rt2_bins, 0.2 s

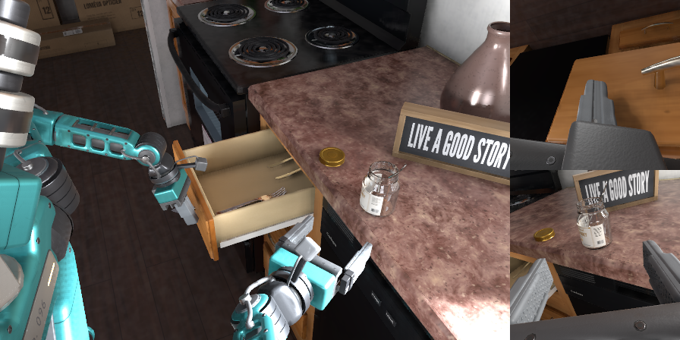R 511 111 1003, 69 71 -12, 72 -70 0, 94. L 257 426 776, 31 -15 -94, 24 97 -8, 0. Camera 335 -357 1551, 8 77 -63, 99 -13 -3

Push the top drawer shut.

0 128 128 128 128 128 128 0 151 134 127 139 115 118 255
